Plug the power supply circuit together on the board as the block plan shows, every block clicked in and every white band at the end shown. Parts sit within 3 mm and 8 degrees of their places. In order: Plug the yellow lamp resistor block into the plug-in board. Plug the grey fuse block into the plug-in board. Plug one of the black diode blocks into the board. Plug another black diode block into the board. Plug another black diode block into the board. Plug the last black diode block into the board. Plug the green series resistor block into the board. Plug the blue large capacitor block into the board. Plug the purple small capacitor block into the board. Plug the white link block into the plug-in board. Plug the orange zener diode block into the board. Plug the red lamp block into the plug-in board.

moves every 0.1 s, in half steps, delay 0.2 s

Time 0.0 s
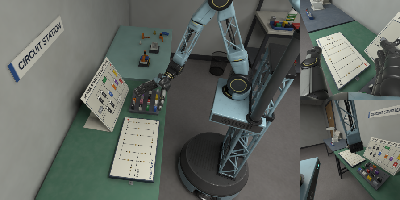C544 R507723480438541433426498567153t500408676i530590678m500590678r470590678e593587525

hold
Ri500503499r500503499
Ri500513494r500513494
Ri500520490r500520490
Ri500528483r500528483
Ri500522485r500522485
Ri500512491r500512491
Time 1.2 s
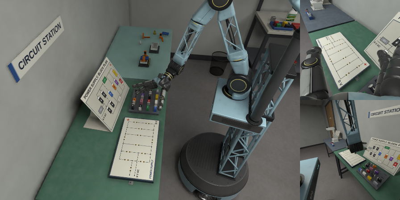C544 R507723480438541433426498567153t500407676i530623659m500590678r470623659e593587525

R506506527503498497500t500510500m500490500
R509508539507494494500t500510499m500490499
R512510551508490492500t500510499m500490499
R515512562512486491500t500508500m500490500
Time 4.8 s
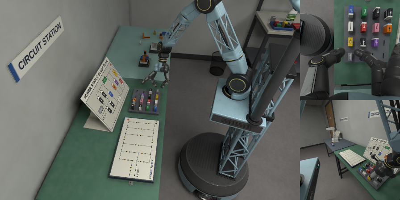C544 R526757552490590459401495514024t500475676i530620661m500522678r470620661e582597541

R492552473
R497548486
R499540494500500502500
R500530500
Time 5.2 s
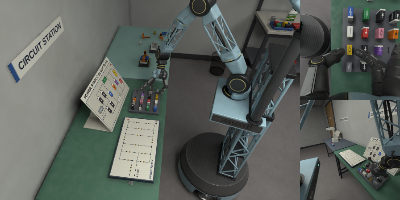C544 R524766545491590458401496512024t500475676i530620661m500522678r470620661e576602542

R500524500
R500514500
hold
hold
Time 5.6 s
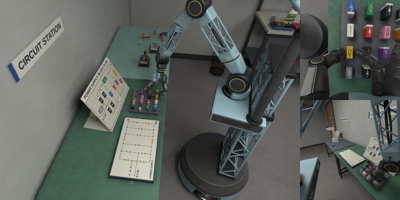C544 R524774544490590458401495512024t500475676i530620661m500522678r470620661e572606546

Rt500502500m500499500
Rt500505500m500496500
hold
Rt500505500m500496500
Rt500505500m500496500
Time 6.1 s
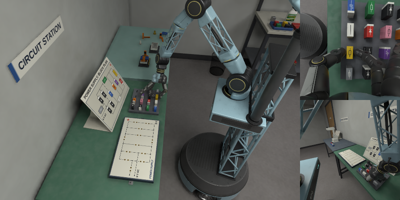C544 R524774544490590459401495512020t500477676i530620661m500520678r470620661e572606546

Rt500501500m500499500
Rt500511496i500502498m500482493r500502498
Rt500522489i500499501m500466482r500499501
R500496500t500530484i500495504m500456473r500495504
R500480500i500494505m500458474r500494505
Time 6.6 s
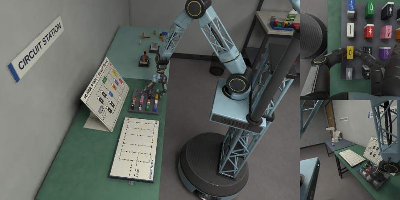C544 R524774544490590459401495512014t500480676i530620661m500518678r470620661e572606546

R500462498t500529485i500493505m500457474r500493505e517476475
R498444490500506500500i500494505r500494505e528464462
R493436479500512500500i500494504r500494504
R490446467502522500500
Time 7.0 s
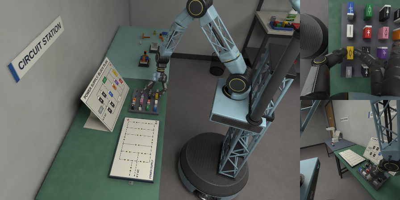C544 R524770544490590459401495512011t500482675i530613666m500516677r470613666e574604544

R486464458504530499500
R482480451504536499500
R480488449506538499500
R482492449505538497500
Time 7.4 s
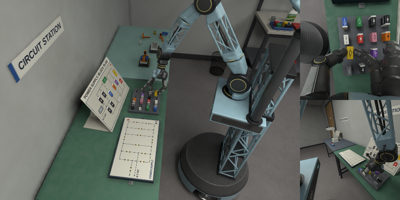C544 R522760538484591462404495527011t500482675i530604673m500516677r470604673e581595535

R480496449505536497500
R480498449506536499500
R482498449506538499500
R482498449504538499500
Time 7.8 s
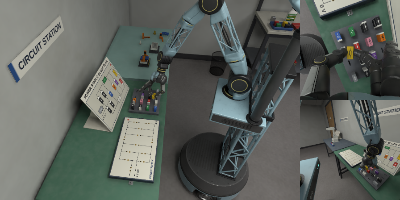C544 R517758528477593471415495552011t500482675i530603673m500516677r470603673e584592525

R482500449502536500500
R480500449502536500500
R479500447500538500500
R479500445499538502500
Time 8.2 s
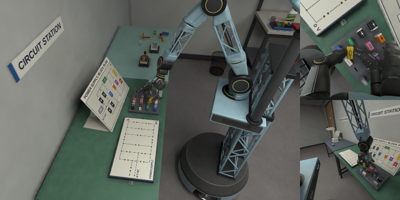C544 R513758517472594481432495573011t500482675i530603673m500516677r470603673e584590517

R480500449499538502500
R480500451499536504500
R482500451499534504500
R489502463499526502500e494506536
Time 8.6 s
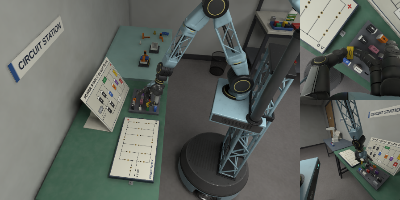C544 R509758507468594489454495589011t500482675i530603673m500516677r470603673e583590509

R491500471499520504500e494508563
R491498480499518504500e494510563
R487496478497516505500e493510539
R487498472497518505500e488510519
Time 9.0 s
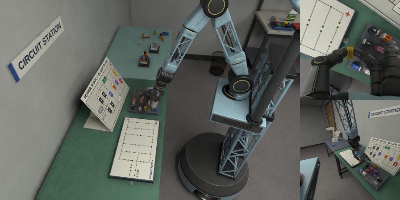C544 R506759499464593496473494596011t500482675i530603673m500516677r470603673e582591514

R485502462499524506500e480512503
R481504453499532506500e471516490
R479504447499536506500
R480504449499534506500
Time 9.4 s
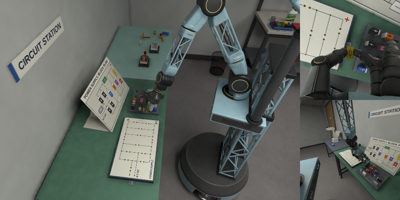C544 R503759493460592500488494599011t500482675i530603673m500516677r470603673e579593518

R483506453499524504500
R485506462500514502500
R491504480
hold
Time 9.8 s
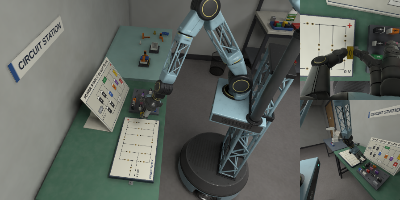C544 R499760483458590509511495599011t500482675i530603673m500516677r470603673e573597513

hold
hold
hold
Ri500507495m500456473r500507495
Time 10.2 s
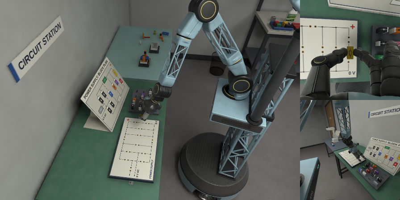C544 R498760480458590511514494599011t500482675i530603673m500516677r470603673e571598512

hold
Ri500507495r500507495
Ri500507495r500507495
hold
Ri500507495r500507495
Ri500507495r500507495
Rr500507495
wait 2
R484504502
R468508504
R456516504
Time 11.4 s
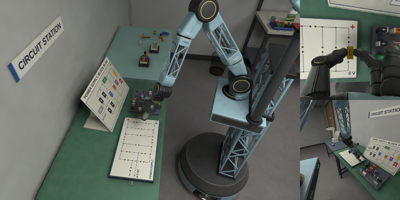C544 R498760480458590511514494599011t500482675i530605672m500516677r470606672e571598512

R454520505
R462522503
R476524502
R490524500
